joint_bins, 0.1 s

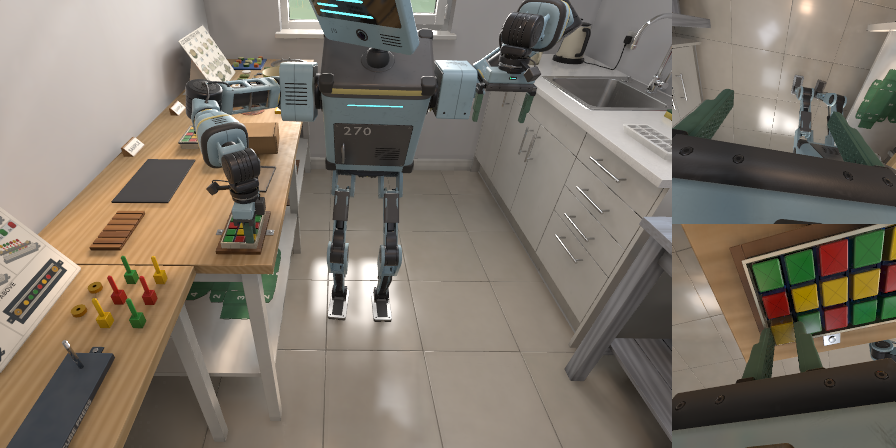R joints -50 132 69 89 -82 80 -55, 556 -322 42, -2 -2 -100, -100 -6 2, 24. L joints 30 129 27 122 -43 90 -140, 331 320 299, 0 0 -100, 0 -100 0, 110. Torso joints 396. Base. Camera 1331 -51 675, -80 -5 -60, -6 100 1

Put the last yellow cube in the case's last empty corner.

128 129 128 127 129 128 127 80 128 128 128 128 128 128 128 255 128 128 128 128
